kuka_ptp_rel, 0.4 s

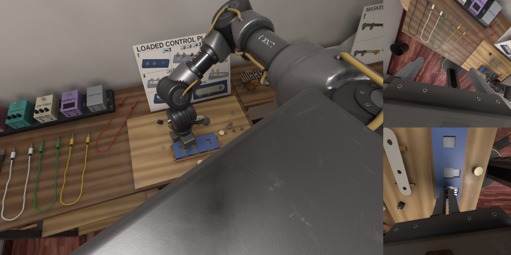R joints 78 26 -120 116 -63 -24 -86, 373 -194 77, 0 0 -100, -99 11 0, 8. L joints 134 20 -131 82 -74 43 143, 577 261 500, 0 0 -100, 0 -100 0, 110. Torso joints 918. Head -36 60. Camera 104 -38 747, 40 -29 -87, -58 -81 0

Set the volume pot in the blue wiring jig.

R: PTP_REL {A1 -1.14, A2 -1.00, A3 0.00, A4 -1.39, A5 0.44, A6 -0.32, A7 -0.12}
R: GRIP(0.0)
L: PTP_REL {A1 0.05, A2 0.21, A3 0.00, A4 0.17, A5 0.03, A6 -0.08, A7 -0.02}
